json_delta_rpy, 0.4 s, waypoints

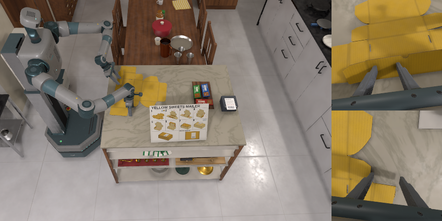R 677 -263 30, -1 -3 -100, -11 -99 3, 79. L 556 50 41, 45 -5 -89, -11 -99 0, 58. Base. Camera 859 -1394 1637, 5 57 -82, 100 -4 3

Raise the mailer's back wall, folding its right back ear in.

{"right": {"position": {"x": 2.5, "y": 29.8, "z": 42.6}, "rotation": {"roll": 0.3, "pitch": 0.0, "yaw": 0.1}}, "left": {"position": {"x": 1.3, "y": 0.3, "z": -17.5}, "rotation": {"roll": 0.2, "pitch": 0.9, "yaw": -0.1}}, "base": {"forward": -0.1, "left": 0.1, "turn_left": 0.0}}
